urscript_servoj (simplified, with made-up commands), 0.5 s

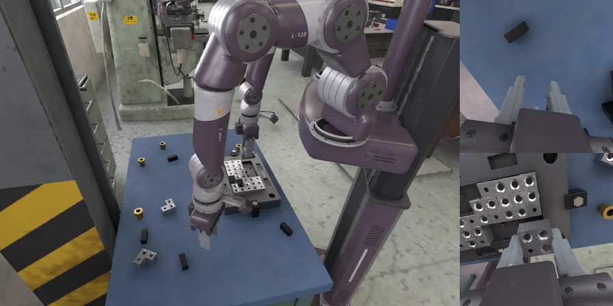R joints -33 15 73 77 0 15 5, 315 -22 101, 0 0 -100, 47 -88 0, 43. L joints 36 35 46 93 1 7 -41, 321 375 87, 0 0 -100, -8 -100 0, 34. Torso joints 830. Base. Camera 165 767 649, 22 -79 -58, -96 -28 2
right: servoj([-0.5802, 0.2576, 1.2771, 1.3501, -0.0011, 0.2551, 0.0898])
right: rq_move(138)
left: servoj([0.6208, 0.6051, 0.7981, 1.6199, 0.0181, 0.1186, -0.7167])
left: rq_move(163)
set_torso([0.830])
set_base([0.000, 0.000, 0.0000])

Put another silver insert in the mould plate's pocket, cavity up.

right: servoj([-0.6346, 0.3422, 1.2761, 1.2867, -0.0002, 0.2337, 0.1115])
right: rq_move(166)
left: servoj([0.6210, 0.6049, 0.7986, 1.6204, 0.0186, 0.1176, -0.7176])
set_base([0.000, 0.000, 0.0003])
